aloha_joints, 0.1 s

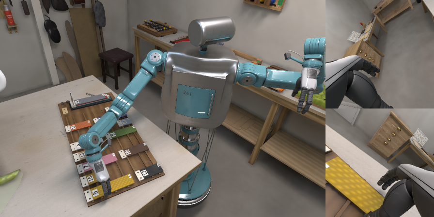R joints 53 25 -16 49 57 -69 -52, 626 -321 45, 0 0 -100, 75 67 0, 69, tips 15 4 125, 21 89 126, 4 88 126. L joints -8 87 72 123 100 -108 32, 315 411 450, 0 0 -100, -100 0 0, 96, tips 15 12 123, 21 -106 124, 4 -106 125. Torso joints 321. Base. Camera 1176 22 937, -79 -15 -59, -22 97 5
[-0.136, 1.525, 1.249, 2.144, 1.745, -1.879, 0.563, 1.00, 0.015, 0.012, 0.123, 0.021, -0.106, 0.124, 0.004, -0.106, 0.125, 0.930, 0.440, -0.278, 0.850, 0.995, -1.199, -0.904, 0.72, 0.015, 0.004, 0.125, 0.021, 0.089, 0.126, 0.004, 0.088, 0.126, 0.321, 0.000, 0.000, 0.000]

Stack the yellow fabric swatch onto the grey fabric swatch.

[-0.136, 1.525, 1.249, 2.145, 1.745, -1.879, 0.563, 1.00, 0.015, 0.012, 0.123, 0.021, -0.106, 0.124, 0.004, -0.106, 0.125, 0.928, 0.437, -0.279, 0.846, 0.994, -1.193, -0.908, 0.72, 0.015, 0.004, 0.125, 0.021, 0.089, 0.126, 0.004, 0.089, 0.126, 0.321, 0.000, 0.000, 0.000]
